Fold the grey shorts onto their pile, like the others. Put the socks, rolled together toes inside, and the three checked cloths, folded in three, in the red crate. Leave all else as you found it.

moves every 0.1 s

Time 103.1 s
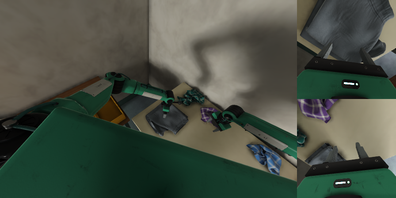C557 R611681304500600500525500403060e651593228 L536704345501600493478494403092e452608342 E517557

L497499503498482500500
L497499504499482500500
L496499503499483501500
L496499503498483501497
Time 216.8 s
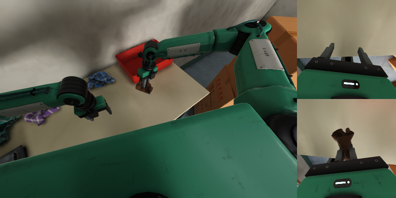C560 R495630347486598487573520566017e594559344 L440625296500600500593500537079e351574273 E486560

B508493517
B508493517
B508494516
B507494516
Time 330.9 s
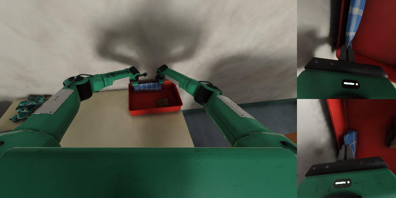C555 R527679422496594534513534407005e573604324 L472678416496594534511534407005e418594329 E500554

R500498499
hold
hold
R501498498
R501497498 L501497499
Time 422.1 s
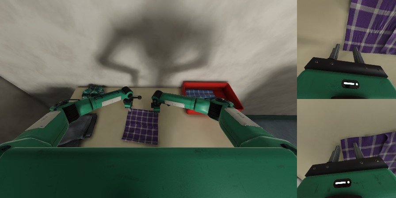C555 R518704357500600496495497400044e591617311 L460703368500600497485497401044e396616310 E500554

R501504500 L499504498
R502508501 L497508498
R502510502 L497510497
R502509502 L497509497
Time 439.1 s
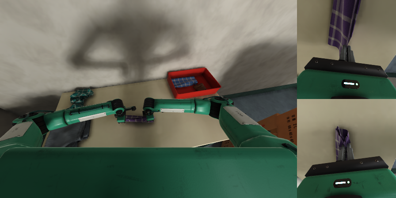C555 R502687336500600503515503401005e590614314 L453687333500600503505503400003e371612293 E500554

R500468519 L499468519
R500468519e498481512 L499468519
R499469518 L499469519
R500472517 L499472517
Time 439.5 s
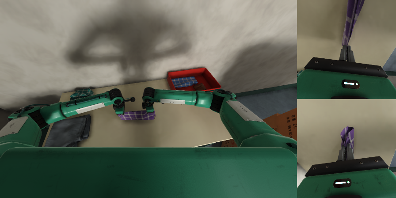C555 R501674344500600503515503401005e590607318 L453673341500600503505503400003e371606298 E500554

R500477515 L499476515
R500483511 L500483511
R501489506 L500490506
R501495502 L500495502
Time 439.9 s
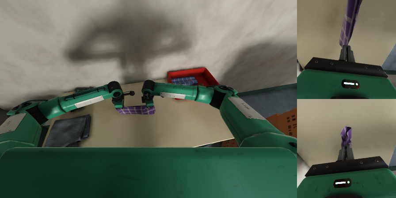C555 R501666349500600503515503401005e589603321 L453666346500600502505502400003e372603300 E500554

hold
hold
hold
hold
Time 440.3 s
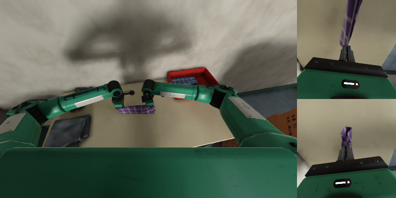C555 R501666350500600503515503401005e589603321 L453665347500600503505503400003e372603300 E500554

hold
hold
hold
hold
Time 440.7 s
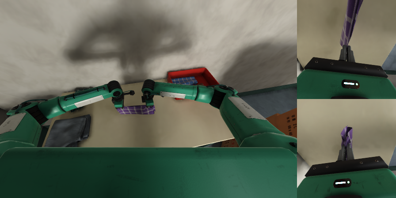C555 R501666350500600503515503401005e589603321 L453666347500600503505503400003e372603300 E500554

hold
L501498500
R504497501 L503497501501500500500
R507495504501500500500 L506495504
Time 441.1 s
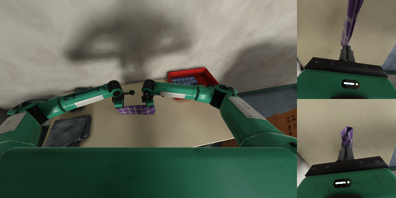C555 R501666350500600503515503401005e590603321 L453665347500600503505503400003e372603301 E500554

R512491510502500500500 L512491508502499501500
R517487514503500500500 L517487513503499501500
R521483518503499501500 L521484516503499501500
R524481520503499501500 L523482518504499501500
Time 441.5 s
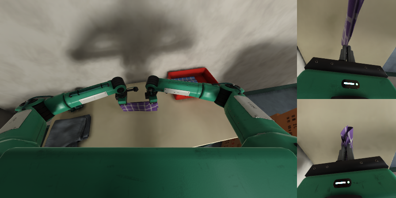C555 R508661356499600507516507401005e595599320 L460660353499600506507506400003e378603306 E500554

R525481521504500500500 L524481519504499500500e521494521
R524481521504500500500 L524481519504499500500
R524481521504499500500 L524481520504499501500
R524481521504499500500 L524481520504499501500
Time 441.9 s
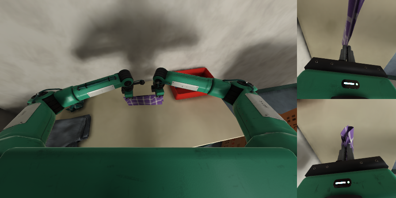C555 R517654364499599511516512402005e603593319 L469653360499599512508512401003e387601314 E500554

R524481521504500500500e515485498 L524481519504499500500
R524481521504500500500 L523482518504499500500
R521483519504499500500 L521483517504500500500
R518485516 L518486515503500501500
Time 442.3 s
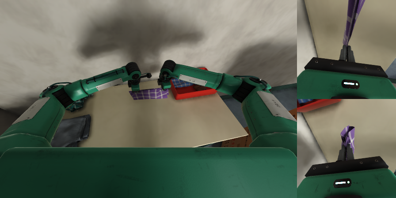C555 R527646373498598517517517403005e609588318 L479646369499599517509517402003e396598321 E500554

R512489511502500500500 L512490510502499501500
R508493506 L507493505502499500500
L502496502
R500498499
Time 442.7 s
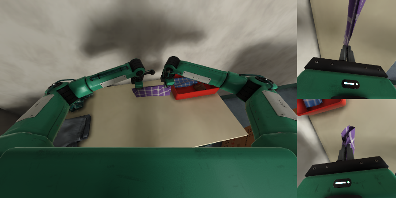C555 R532642377498598519517520403005e611586317 L484642373498598520510520402003e400597323 E500554

hold
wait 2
R500499499
hold
R499498499
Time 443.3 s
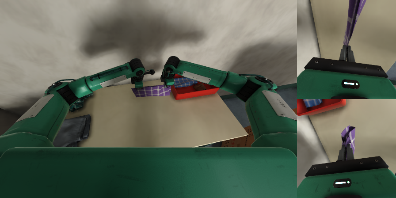C555 R532642377498598519517519403005e611586317 L484642373498598520510520403003e400597323 E500554

hold
hold
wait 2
B501497500
B503491501
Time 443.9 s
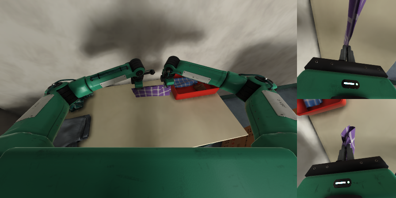C555 R532642378498598519517520403005e612586317 L484642373498598520510520403003e401597323 E500554

B507482502
B510474503
L504500500 B513467503
B515460504
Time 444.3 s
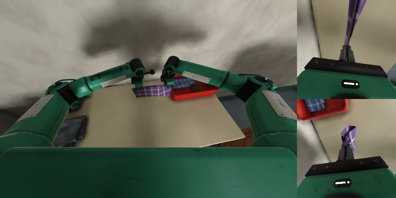C555 R532642378498598519517519403005e612586317 L484642373498598520510520403003e401597324 E500554

B518454505
B520449506
B521444506
B522440506
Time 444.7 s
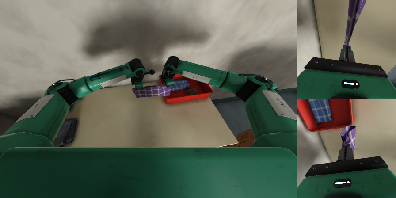C555 R532642378498598519517519403005e612586317 L484642373498598520510520403003e401597323 E500554

B524437507
B525435507
B526434507
B526434507
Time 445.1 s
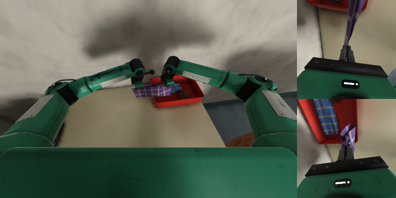C555 R532642378498598519517520403005e611586317 L484642373498598520510520403003e400597323 E500554

B525435507
B524437506
B523440506
B521444506
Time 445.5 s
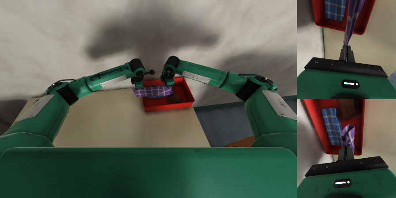C555 R531642377498598519517520403005e611586317 L484642373498598520510520403003e400597323 E500554

B519449505
B518454505
B516460504
B513467504
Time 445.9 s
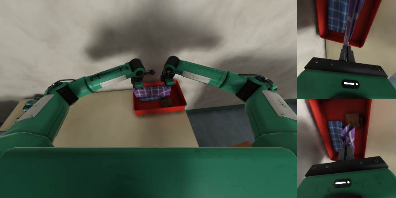C555 R531642377498598519517520403005e610586317 L483642373498598520510520403003e399597323 E500554

B509475503
B506483502
B504490501
hold
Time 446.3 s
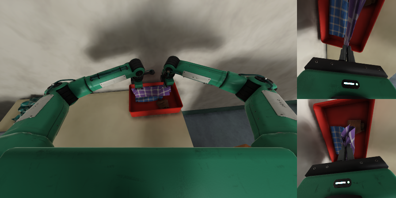C555 R531642377498598519517520403005e610586317 L483642373498598520510520403003e399597323 E500554

hold
hold
hold
hold
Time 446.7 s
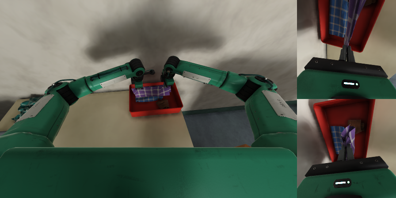C555 R532642377498598519517520403005e612586317 L484642373498598520510520403003e401597323 E500554

hold
hold
hold
R499499502 L498500502
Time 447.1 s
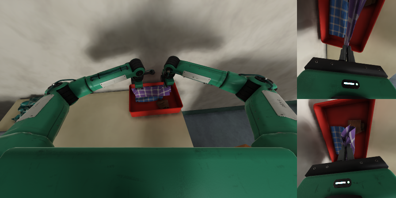C555 R532642378498598519517519403005e611586317 L484642373498598520510520403003e400597323 E500554

R498501507501500500500 L498501508501500500500
R497503516502500500500 L497502516502500500500
R497506523503501500500 L496504523503500501500
R496508528503501501500 L496507528503499501500
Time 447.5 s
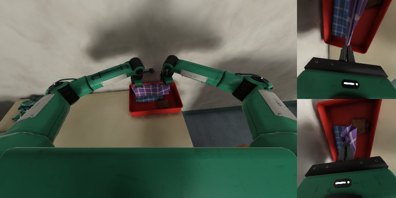C555 R531644384498598522517522404005e608586319 L483643380498597522510522403003e402596324 E500554

R495510531504501501500 L495509531504499500500
R496512532504501501500 L495511531504500500500
R496513530504502501500 L495512530504500501500
R496515530505502501500 L496513530504500501500
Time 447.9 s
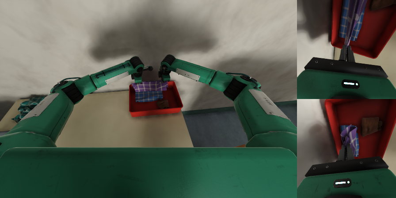C555 R529649398497596526514526405005e600589322 L481649393497596527510527404003e406597325 E500554

R496517530505502501500 L495515530505500501500
R496520528504502501500 L496518528505500500500
R496521526504502501500 L496520526504500500500
R496523524504502501500 L496522524504500501500
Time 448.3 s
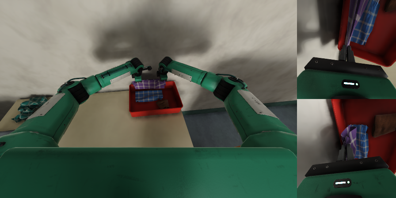C555 R528658411496595532511532406005e591593324 L480656406497595532510532406003e412598326 E500554

R497525522504501500500 L497524522
R498528519503501500500 L498528518503500500500
R498530515 L498530514
R498528508502500500500 L498529508502500500500e518508500
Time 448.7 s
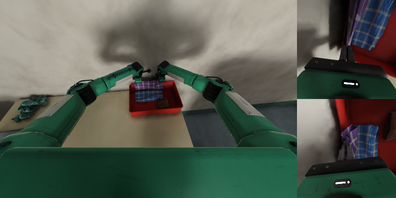C555 R527671420496594535510535407005e580598325 L479669415496594535510535407003e420602326 E500554

R499524501 L499524502
R500517498 L500517498
R501510497 L500510497
R501504498 L500504498
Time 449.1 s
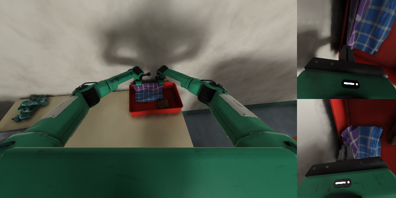C555 R527679420496593536510536407005e576602324 L479677416496593536510536407003e423605325 E500554

hold
hold
hold
hold
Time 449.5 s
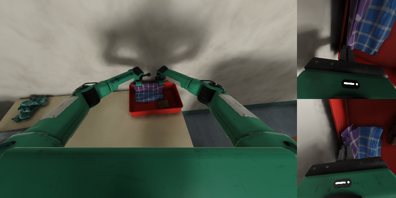C555 R527679421496593536510536407005e576602324 L479677416496593536510536407003e423605325 E500554

hold
R500498498
L499498498
hold
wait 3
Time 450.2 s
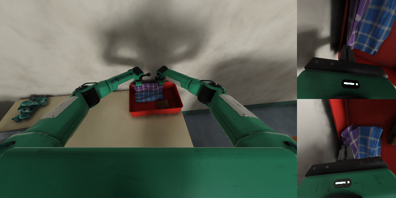C555 R527679420496593536510536407005e576602324 L479677416496593536510536407003e423605325 E500554

R501499496 L500500496
R501501492 L501501493
R502504487 L501504488
R503506483 L502507483
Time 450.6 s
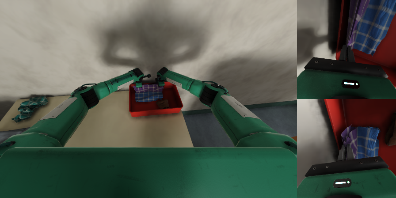C555 R527681417497593536510536407005e579603323 L479679412496593536510536407003e421606324 E500554

R503510480 L502510480
R503513479 L502512479
R502514480e508506495 L502514479
R502514481 L502516479
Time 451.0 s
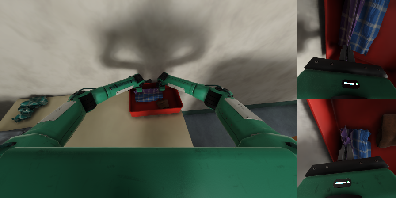C555 R528686410497593536510536407005e585605320 L480684405496593536510536407003e417610322 E500554

R502515481 L502516480
R502515481 L502516480
R503515482 L502516480501500500500
R502515483501500501500 L501517481e499508494
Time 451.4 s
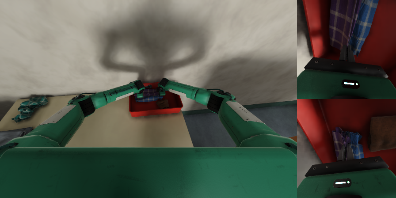C555 R529694401497593536510536407005e589609317 L481692396496593537510537408003e415615318 E500554

R502514485 L501515483
R501512488 L501513486
R501509491 L501511490
R501504495 L501505494
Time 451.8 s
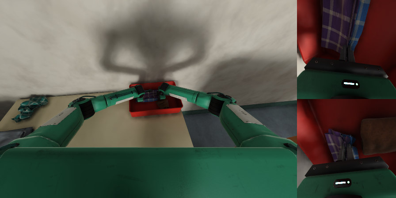C555 R529699397496593537510537408005e591612314 L481698391496593537510537408003e414618316 E500554

L500502497
R500500499 L500500498
hold
hold
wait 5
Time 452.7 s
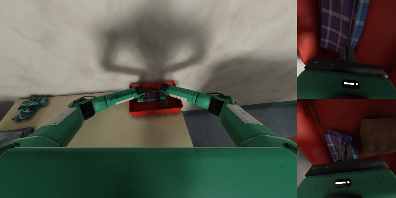C555 R529699397496593537510537408005e591612314 L481698391496593537510537408003e414618316 E500554

R500499498498500500505 L500499498499500500507
R500498497497500499516 L500498496497500500518
R500498497497500499500 L500498495496500500500
R500498497497500499511 L500498495497500499511
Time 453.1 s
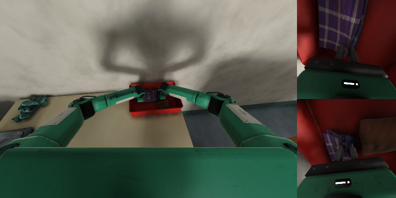C555 R529699397497594534510534406021e590612315 L481698390496594533510534406021e414618316 E500554

R500497497496500500500 L500498496497500499500
R500497497497500500500 L500498496497500500500
R500498498498500500500 L501498497498500500500
hold
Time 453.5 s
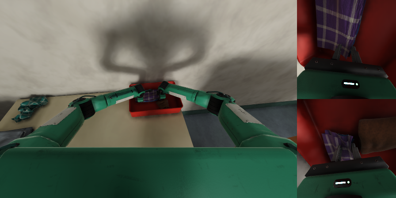C555 R529699396497595529510530405032e589611315 L482698389497595530510530405032e414617316 E500554

hold
hold
R500495497 L500495497
R501490495 L500491495
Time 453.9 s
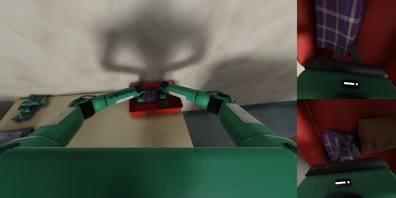C555 R529698396497596529510529405032e590611315 L482697388497596529510530405032e414617316 E500554

R502483491 L500485492
R502478486 L501479488
R502473483499500500500 L502473487499500500500
R502470483498500499500e515486502 L502470486497500500500
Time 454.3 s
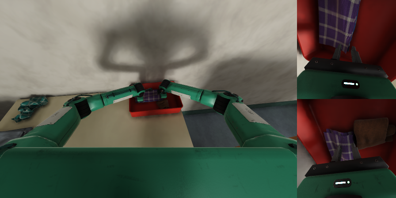C555 R530689391497596529510529405032e597608314 L482689384497596529510529405032e409615316 E500554

R502469484496500499500 L501469487496500500500
R502469485495500499500 L501470487496500499500e492487506
R501471485495500500500 L501471488495500499500
R502474486496500500500 L501473489495500500500
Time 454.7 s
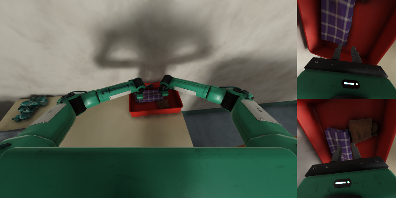C555 R531676384497597523510523403032e603602315 L483676379498597523510523403032e405610318 E500554

R501481490497500499500 L501480491497500500500
R500487494498500499500 L501488494498500500500
R500494497 L500495497
hold
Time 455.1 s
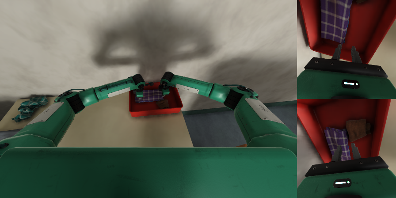C555 R531671382498598520510520403032e605599315 L483671377498598520510520403032e404608319 E500554

hold
hold
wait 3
L500500499
hold
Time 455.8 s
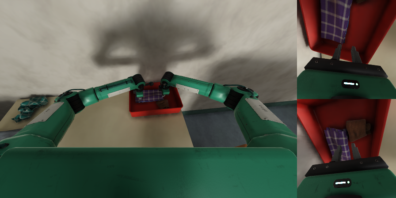C555 R531671382498598520510520403032e605599315 L483671377497598520510520403032e404608319 E500554

hold
hold
R499497498498500501500 L498496497499499499500
R499494497496500502500 L495492495497499498504
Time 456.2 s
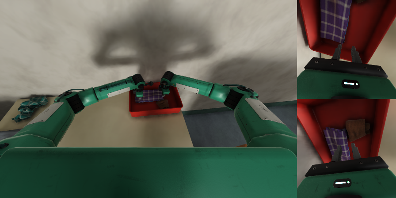C555 R531670382497598518510518402032e605599315 L482670376498598518511519402032e404608319 E500554

R500490496494500504500 L491485492494498497500
R500486495491500505500 L487479489492497496504
R500484495488500507500 L482479487490496496500
R500484494487500508500 L477482487489496496500
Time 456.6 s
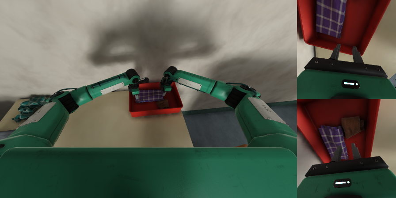C555 R531665380488599504509505401032e606598316 L476662372503600506516505401040e397606317 E500554

R500486494491500508500 L474490491492497497500
R500487495497501507500 L470496494497497499500
R500489495499502506500 L468499495499497501500
R500489496500502506500 L466499495500497501504
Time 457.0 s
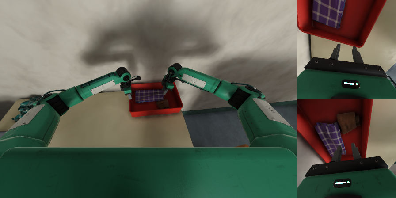C555 R531660378478597499507500400032e609597314 L463661370504600501521500402040e388604313 E500554

R500489495500501507500 L465500495500497501500
R501490495500502507500 L463500496500497501500
R501491495499502507500 L460500497500497501500
R500491495499502507500 L458500497499497501500e477490486
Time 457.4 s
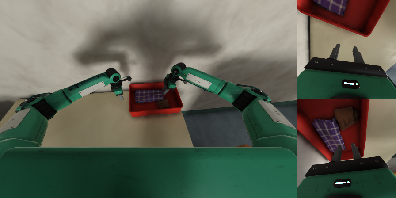C555 R531656376468595499505500400032e613598311 L446661369503600501525500403044e377602306 E500554

R501491495500502506500 L457500497499497501500
R501492494500501506500 L455500498500498501504
R501493494500501507500 L452501499500498501500
R501493494499502507500 L450501500500497501500
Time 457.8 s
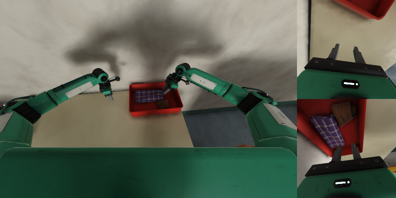C555 R531653375459591500502501400032e618599307 L426662369501600500529500404048e367598299 E500554

R501494494499502507500 L448501502500497501500
R501495495500502507500 L447502503500497501500
R501497494500502506500 L450502503500497501500
R501497494500501505500 L456502503500498501503
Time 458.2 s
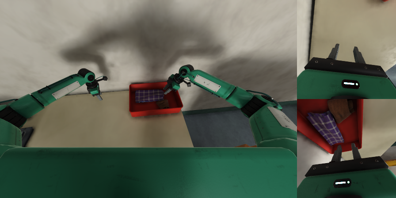C555 R532651373451587501499500400032e621600303 L407663371501600500533500405048e359595291 E500554

R501497496500501504500 L469501503
R501499497 L481500502500499501500
L491499500e500497502
Le501498503
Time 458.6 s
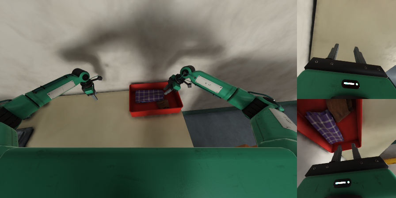C555 R532651372448585501498500400032e623601302 L397663372500600500534500406051e357593289 E500554

L501499499
hold
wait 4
L502498499
R501500499
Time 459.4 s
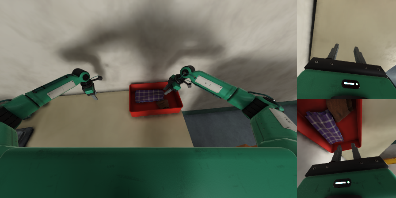C555 R532651372448586501499500400032e623601302 L397663372500600500534500406051e357593289 E500554

hold
hold
hold
B500502500
B499507501
